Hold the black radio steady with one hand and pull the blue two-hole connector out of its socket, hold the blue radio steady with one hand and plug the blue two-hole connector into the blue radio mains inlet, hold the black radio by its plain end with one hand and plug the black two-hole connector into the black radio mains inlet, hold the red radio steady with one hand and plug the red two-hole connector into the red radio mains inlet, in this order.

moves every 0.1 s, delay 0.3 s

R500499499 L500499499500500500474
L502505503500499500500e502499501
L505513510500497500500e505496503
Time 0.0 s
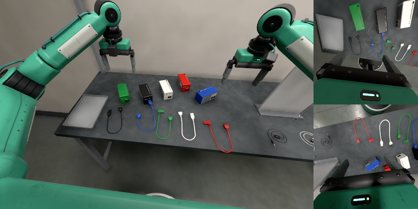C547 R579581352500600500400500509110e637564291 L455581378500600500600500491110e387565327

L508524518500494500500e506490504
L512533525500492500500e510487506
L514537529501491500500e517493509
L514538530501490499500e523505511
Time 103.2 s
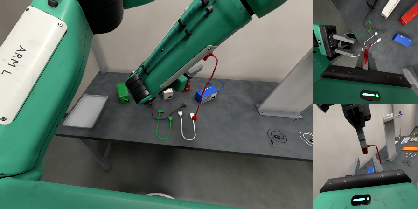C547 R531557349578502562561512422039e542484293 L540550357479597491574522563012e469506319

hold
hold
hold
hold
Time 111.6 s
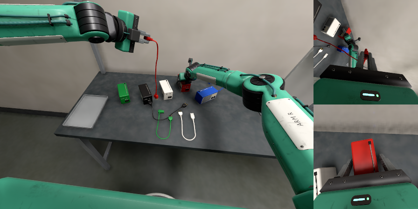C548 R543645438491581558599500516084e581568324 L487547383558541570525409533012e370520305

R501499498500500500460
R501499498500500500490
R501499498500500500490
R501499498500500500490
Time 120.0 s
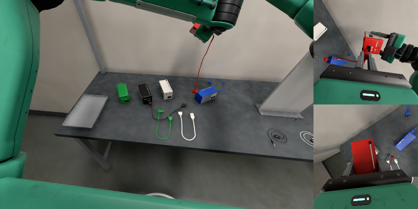C548 R546549416462588528584545470060e595522314 L543540389515544588554421530012e446497319

L499495506
L499496507501499500500
L499498506
L500501506
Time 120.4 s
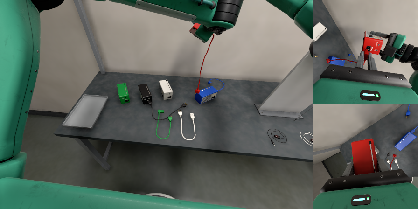C548 R546549416462588528584545470060e595522314 L543539390515544588554421530012e446497319

L500502505
L499502506
L499502507
L499502507
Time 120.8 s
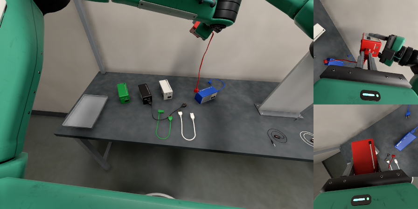C548 R546550417463588529584545470060e595523314 L543539393514544589553421530012e447498320

hold
hold
L498501505501500499500
hold
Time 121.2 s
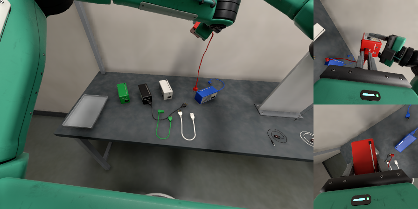C548 R546550418463588530584545471060e595523314 L544540393514544589554421531012e447499320

Le503503502
L499499502
L499497498
L498497495
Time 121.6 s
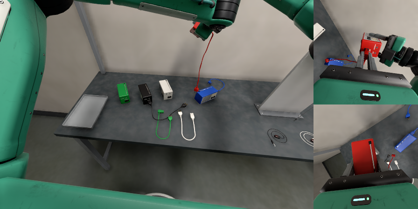C548 R546550417463588530584546471060e595523314 L544540393514544589553421531012e447499320

L498496494
L498496492
L499496492
L499497494
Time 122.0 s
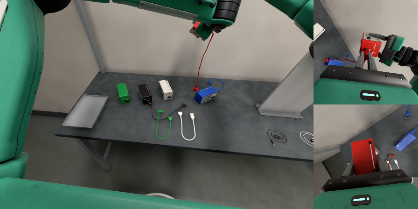C548 R546550416462588528584545470060e595522314 L543539392514544589553421530012e447498319

hold
L498498498
hold
hold
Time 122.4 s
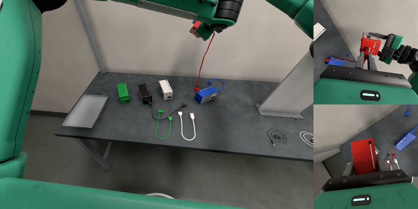C548 R546549416462588528584545470060e595523314 L543538390514543589553421530012e447497319

hold
hold
L499500501
L500501504
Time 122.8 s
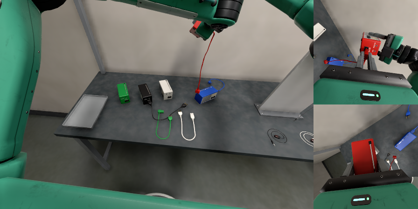C548 R546550416462588528584545470060e595523314 L543538390514543589553421530012e446497319

L500502506
L499502506
L499502505e503504502
L499501505
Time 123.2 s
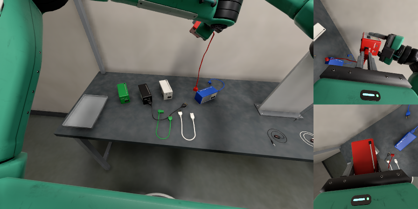C548 R546550416462588528584545470060e595523314 L544539392514544589553421530012e447498320

L499500503
hold
L498499501501500500500
hold
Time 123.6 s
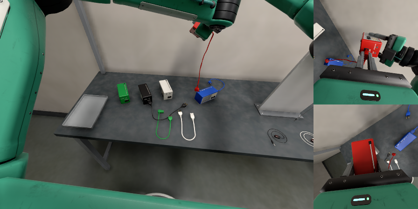C548 R546550417463588529584545470060e595523314 L544540394515544589553421530012e448499320

hold
L499499500500500500500
L499500501
L499501505
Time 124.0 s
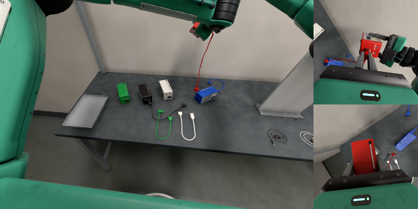C548 R546550417463588528584545470060e595522314 L544540394515543589553421530012e448499320

L499502508
L499503509
L499503510
L499504512
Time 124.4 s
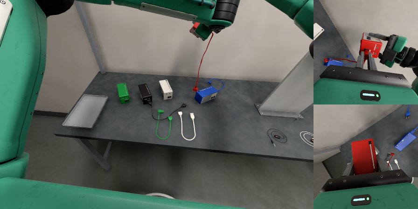C548 R546550417463588529584545470060e595523314 L544540395515544589554421530012e448500320

L499504513
L499504514
L498504515e507508504
hold
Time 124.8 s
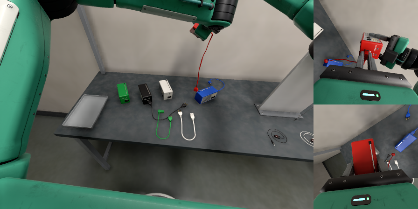C548 R546550418463588530584546471060e595523314 L545542397515544588554421530012e448501321

hold
hold
hold
L497501508
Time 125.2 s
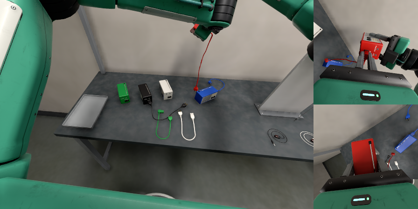C548 R547550419463588530584546471060e594523314 L545542398516544588554421530012e449501321

L496499504
L497497500
L497496497
L497496496
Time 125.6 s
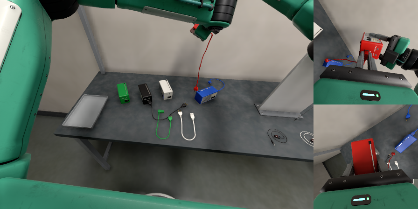C548 R546550418463588530584546471060e594523314 L544542397515544588554421530012e448501321

L498496495
L498496496
L499497496
L498497496
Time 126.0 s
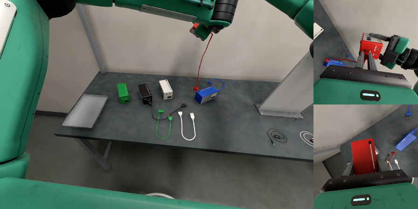C548 R545549416462588528584546471060e595522314 L544541396515544589553421530012e448500321

hold
hold
hold
hold
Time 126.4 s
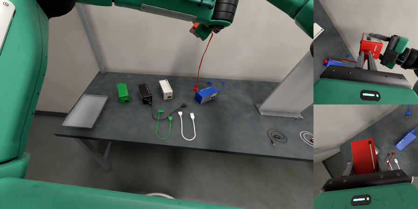C548 R545549416462588528584546470060e595522314 L544541396515544589553421530012e448500321

hold
L499498497501500500520
hold
hold
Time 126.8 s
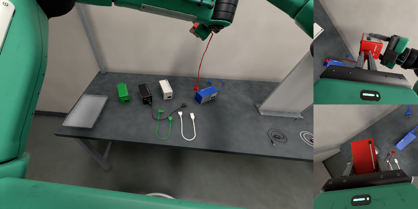C548 R545549416462588528584546470060e595522314 L544541396515544589553421530012e447500321

hold
L498497495
L497494488e499495497
L495490482e497491494
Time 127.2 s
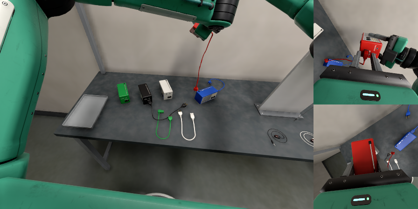C548 R546549416462588528584545470060e595522314 L544540395515543589553421529032e448500320

L494488478e495490494
L495488478
L496491481
L497494487
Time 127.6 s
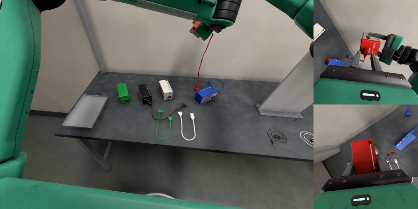C548 R546549416462588528584545470060e595522314 L543537389515543589553421529032e446496318

hold
hold
hold
hold
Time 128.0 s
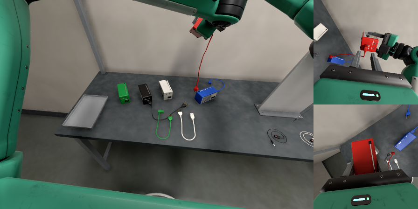C548 R546550416462588528584545470060e595523314 L542535384515543589553421529032e444493316

hold
L499498498
hold
L499499498
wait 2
R500502506
R503505515
R507507521503499498500
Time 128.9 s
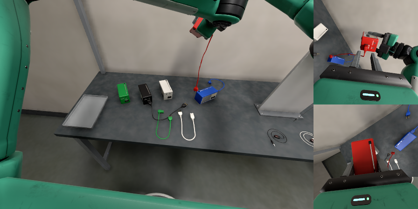C548 R546550416462588528584545470060e595523314 L542535383515543589553421529032e444493316

R513506522506498496500
R521500517509497494500
R528494511512496493500e506500498
R532491508515495492500e519496493
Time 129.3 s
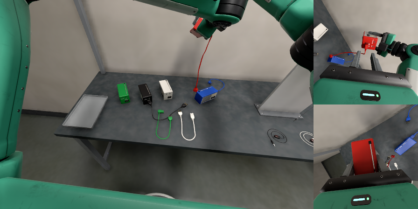C548 R549553425464588531586544474060e586526318 L542535383515543589553421530032e444493316

R534490508515494492500
R533491510515494491500
R529492511515494490500
R520494512515495490500
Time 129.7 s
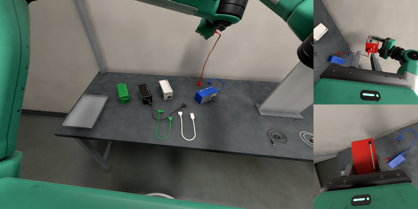C548 R560551430470585544591539487060e591525316 L542535383515543589553421529032e444493316

R512495514515495490500
R502497516515495489500
R492499518514496488500
R482501520514496488500e485503508
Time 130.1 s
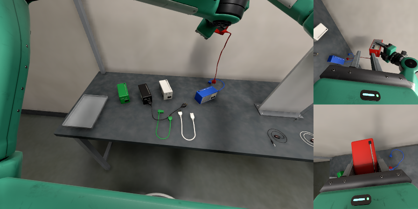C548 R572549436477577560596527502060e599525313 L542535383515543589553421529032e444493316

R477504521514496488500
R479513517511497490500
R482523512508498492500
R490532506505499496500
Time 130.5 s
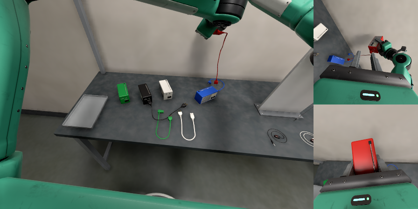C548 R567550447486564575599506514060e597527315 L542535383515543589553421529032e444493316

R494536500e500516506
R495539495498500499500e498514506
R491540493495500499500e494516506
R486541492494500500500e492517507
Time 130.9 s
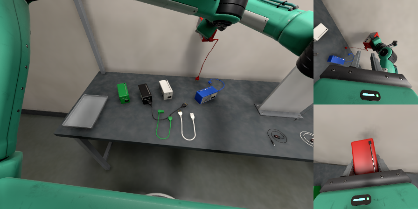C548 R562564451488559580599498516060e596532317 L542535383515543589553421529032e444493316

R485543491493500499500
R485540490493500499500
R485542489492500499500
R486541490492500499500
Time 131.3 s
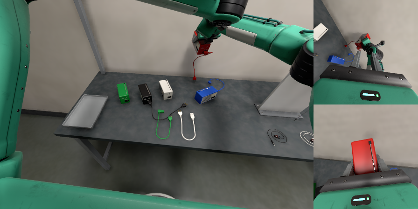C548 R558582448489566575599498516060e595538319 L542535383515543589553421529032e444493316

R485541490492500499500e483519508
R485541490493500500500e483520509
R485541490493500500500e483522507
R486542490494500499500
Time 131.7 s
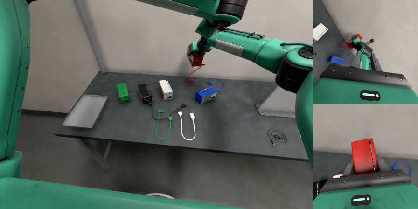C548 R553599445490573567599499516060e592544321 L542535383515543589553421529032e444493316

R487542491495501499500
R489541491
R490539492499500500500
R492536492e488521503
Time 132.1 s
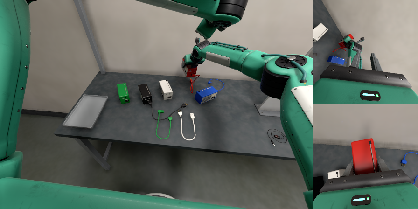C548 R546621441491580559599500516060e585554324 L542535383515543589553421529032e444493316

R493530493
R496523495
R498519496
R499514498
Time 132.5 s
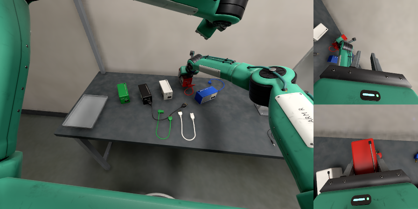C548 R543637439490581558599500516060e582562324 L542535383515543589553421529032e444493316

R499512498500500500524
R499506498
R499502497
hold
